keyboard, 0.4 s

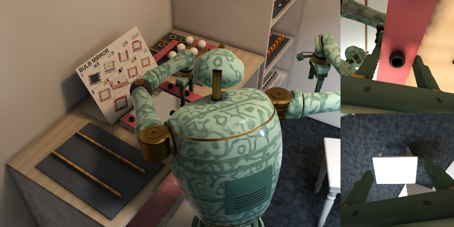R 584 1119 1368, -1 100 -1, -1 1 100, 90. L 18 1211 1441, 1 100 0, 61 0 79, 57. Base. Camera 2029, -4 68 73, 100 5 0

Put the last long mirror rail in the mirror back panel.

R> a62 r2 w5 x40 L> r1 w1 z15
